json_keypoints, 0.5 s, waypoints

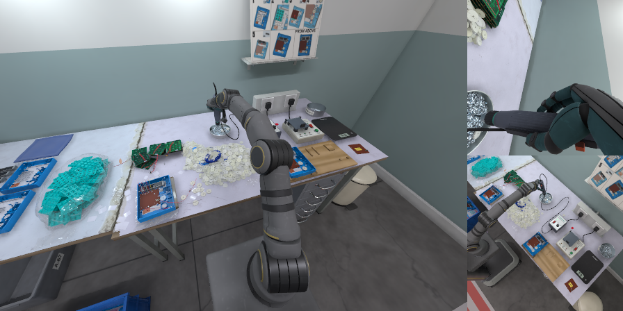R 739 3 177, 59 -33 -74, 63 77 15, 30, tips 13 16 105, 20 59 105, 6 58 106. Base. Head -17 45. Camera 18 135 573, 67 -21 -71, -29 -96 0
{"arm": {"points": [668.6, 43.6, 265.7, 723.7, -15.7, 173.7, 754.9, 22.5, 181.3], "thumb": [13.0, 15.9, 104.6], "index": [20.2, 58.5, 105.2], "middle": [5.5, 58.4, 105.6]}, "base": [0.0, 0.0, 0.000], "head": [-0.298, 0.787]}

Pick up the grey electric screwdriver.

{"arm": {"points": [668.4, 43.3, 259.3, 728.0, -10.6, 168.4, 750.2, 16.6, 173.7], "thumb": [15.3, 45.5, 94.7], "index": [18.0, 43.3, 100.3], "middle": [5.0, 44.8, 100.1]}}
